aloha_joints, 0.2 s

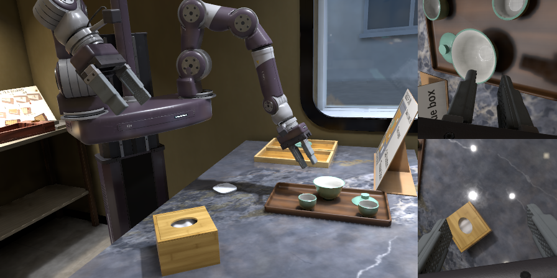R joints 17 2 5 129 55 38 79, 417 -179 417, 43 39 -81, 67 -74 0, 94. L joints 46 5 87 75 142 20 -75, 349 416 121, 47 18 -86, -80 -31 -51, 28. Torso joints 783. Base. Camera 1040 -410 503, -81 52 -26, 56 83 -8
[0.797, 0.091, 1.526, 1.316, 2.474, 0.353, -1.308, 0.30, 0.290, 0.035, 0.086, 2.247, 0.952, 0.661, 1.373, 1.00, 0.783, 0.000, 0.000, 0.000]

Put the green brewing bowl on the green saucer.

[0.765, 0.224, 1.495, 1.253, 2.615, 0.375, -1.398, 0.31, 0.290, 0.031, 0.073, 2.245, 0.933, 0.672, 1.397, 1.00, 0.778, 0.000, 0.000, 0.000]
